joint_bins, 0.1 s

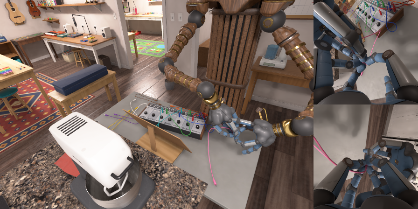R joints 9 61 -77 80 78 -67 8, 663 256 224, -8 57 -82, 61 68 41, 5, tips 0 -12 177, 14 0 179, -1 13 178, -11 0 178. L joints 75 51 -87 91 103 -73 16, 661 270 201, 12 -81 -58, -99 -15 0, 3, tips 0 11 163, 115 0 177, 0 -12 163, -115 0 177. Torso joints 430. Base. Camera 1343 325 879, -62 -51 -59, -58 81 -9

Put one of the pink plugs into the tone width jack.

128 128 128 128 128 128 128 0 128 129 127 127 128 126 128 127 126 130 128 126 128 128 128 128 128 128 128 35 128 132 131 128 128 128 128 118 135 128 128 128 128 128 128 128
